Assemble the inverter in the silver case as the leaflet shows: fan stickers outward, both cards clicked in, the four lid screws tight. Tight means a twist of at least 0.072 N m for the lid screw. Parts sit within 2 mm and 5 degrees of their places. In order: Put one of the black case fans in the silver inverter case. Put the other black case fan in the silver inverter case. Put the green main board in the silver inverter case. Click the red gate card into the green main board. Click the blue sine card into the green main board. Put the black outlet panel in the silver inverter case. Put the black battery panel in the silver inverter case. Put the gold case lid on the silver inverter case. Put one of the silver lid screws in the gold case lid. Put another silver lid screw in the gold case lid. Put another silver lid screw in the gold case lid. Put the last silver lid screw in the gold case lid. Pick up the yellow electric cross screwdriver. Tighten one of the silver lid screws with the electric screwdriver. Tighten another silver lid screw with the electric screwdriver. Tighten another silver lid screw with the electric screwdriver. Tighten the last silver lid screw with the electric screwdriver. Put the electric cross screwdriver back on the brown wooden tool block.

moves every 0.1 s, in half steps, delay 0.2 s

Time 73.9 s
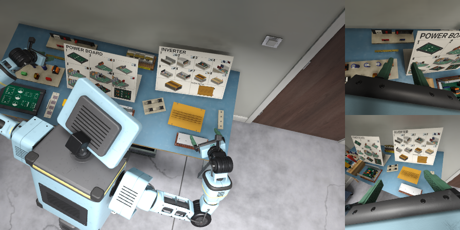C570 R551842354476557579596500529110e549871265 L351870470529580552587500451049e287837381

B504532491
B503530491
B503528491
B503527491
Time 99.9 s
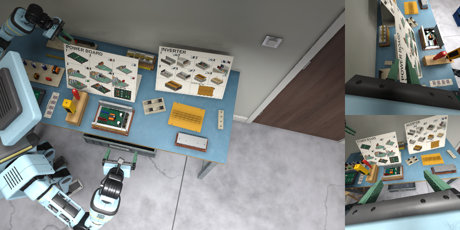C570 R463842330510557582599500488110e425871250 L383855487564576488459520411020e287858481

L483562594517482519500
L487572581514484522500
L489584565508484523500
L491600540500486522500
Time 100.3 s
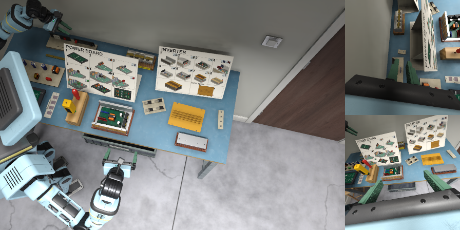C570 R463842330510557582599500488110e425871250 L379868507553585504468525409020e286858481

L492606515493488519500
L494610501487490520500
L495606497485490519500
L495608497485490519500
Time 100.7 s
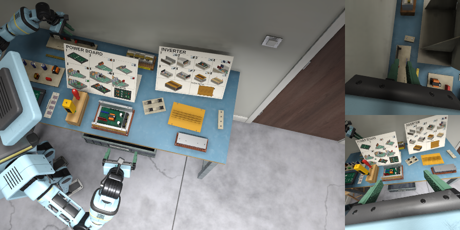C570 R463842330510557581599500488110e425871250 L377888512540591506472518406020e289863480

L493602497487492516500
L495586497488494514500
L496562499492494512500
L498532500
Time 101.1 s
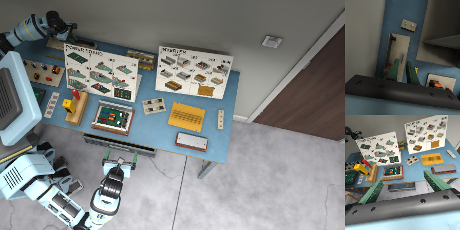C570 R463842330510557581599500488110e425871250 L376911511527596497477503403020e293870478

hold
hold
hold
hold
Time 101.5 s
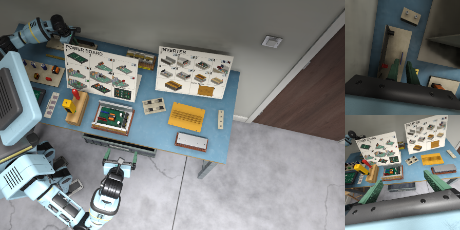C570 R463842330510557582599500488110e425871250 L375917511524597495479500402020e295871477

L502524500
L504546499
L502550500
L502538502500500500500
L500530500
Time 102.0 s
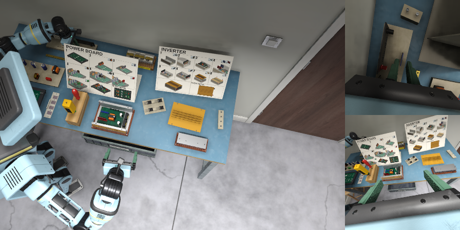C570 R463842330510557582599500488110e425871250 L376924511524597495479500402020e295873476

L500520500
hold
L500502500
hold
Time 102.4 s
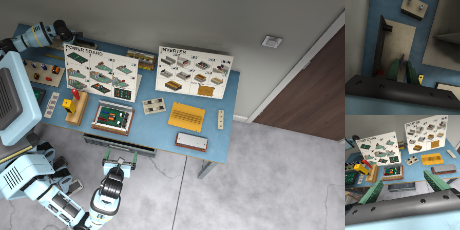C570 R463842330510557582599500488110e425871250 L376929511524597495479500402020e296875475

hold
L500500500500500500480
hold
hold
hold
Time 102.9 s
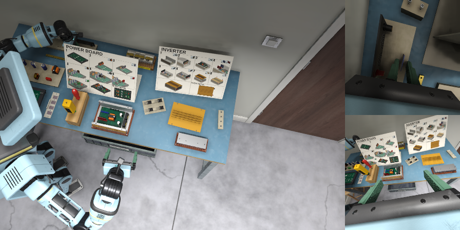C570 R463842330510557582599500488110e425871250 L376929511524597495479500402010e296875475

hold
hold
L500490500
L500472500
L492446501
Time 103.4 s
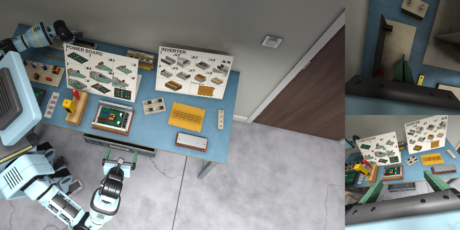C570 R463842330510557582599500488110e425871250 L376929511524597495479500402002e296875475

L477424506
L452422514
L428434520
L415444523
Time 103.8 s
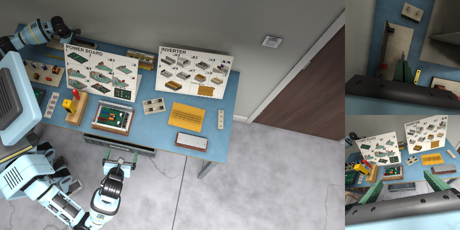C570 R463842330510557582599500488110e425871250 L372916512524597495479500402002e290869478

L411446523498500502500
L413440515
L415434502
L420430485
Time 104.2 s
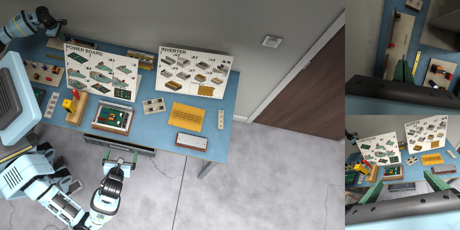C570 R463842330510557582599500488110e425871250 L354903517523597495479500402002e275863479

L432428467
L443428451
L455428437
L469432426
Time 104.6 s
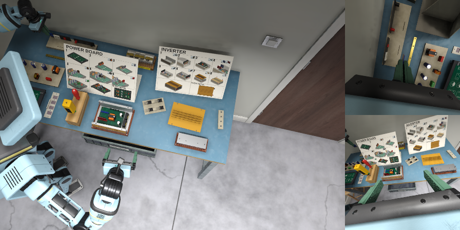C570 R463842330510557582599500488110e425871250 L338887512523597495479500402002e259855477

L484436416
L497444409
L502446406
L504450414
